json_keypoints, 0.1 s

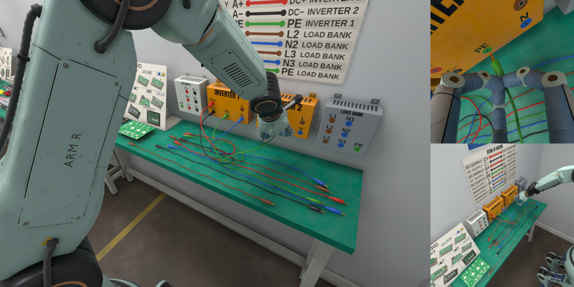R 587 -113 135, 62 0 -79, -71 -44 -56, 1, tips 0 -5 130, 9 4 133, -10 0 133. Camera -2 -275 519, 66 47 -58, 55 -84 -6
{"arm": {"points": [512.5, -113.2, 229.8, 594.0, -108.6, 141.2, 579.4, -117.6, 129.8], "thumb": [0.0, -5.1, 130.5], "index": [9.1, 3.5, 132.6], "middle": [-10.0, 0.0, 132.5]}}

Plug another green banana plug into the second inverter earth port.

{"arm": {"points": [515.2, -111.7, 227.9, 596.5, -107.2, 139.2, 581.9, -116.4, 127.8], "thumb": [0.0, 3.6, 123.4], "index": [-8.9, -6.5, 116.6], "middle": [10.0, -3.0, 117.5]}}
